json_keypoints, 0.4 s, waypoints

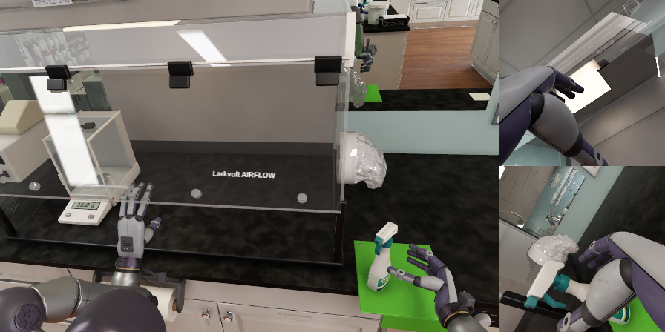R 510 -430 167, 64 77 0, 76 -63 -17, 95, tips 16 -5 137, 28 107 138, 5 108 138, -17 108 134. L 555 239 300, 100 -6 3, 3 -1 -100, 106, tips 17 12 136, 28 -115 137, 5 -116 138, -18 -117 133. Camera -121 -176 896, 81 16 -56, 13 -99 -9
{"right": {"points": [433.1, -522.3, 168.1, 466.0, -393.6, 177.2, 553.5, -466.4, 157.7], "thumb": [16.5, -4.6, 136.7], "index": [27.7, 107.2, 137.9], "middle": [5.5, 107.6, 137.8], "ring": [-16.9, 108.1, 133.9]}, "left": {"points": [435.6, 245.5, 296.4, 557.3, 238.4, 237.4, 553.4, 239.3, 362.9], "thumb": [16.6, 12.4, 135.7], "index": [28.4, -114.9, 137.3], "middle": [5.5, -116.5, 137.7], "ring": [-17.7, -116.8, 133.3]}}

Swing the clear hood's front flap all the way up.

{"right": {"points": [432.1, -522.4, 168.5, 465.2, -393.7, 177.6, 552.7, -466.7, 158.2], "thumb": [16.6, -4.6, 136.4], "index": [27.6, 107.3, 138.5], "middle": [5.5, 107.1, 137.8], "ring": [-17.3, 107.9, 133.9]}, "left": {"points": [375.2, 248.5, 383.2, 496.4, 241.9, 323.1, 493.6, 241.5, 448.7], "thumb": [16.5, 12.1, 135.8], "middle": [5.5, -131.7, 131.5], "ring": [-17.6, -116.1, 133.8]}}
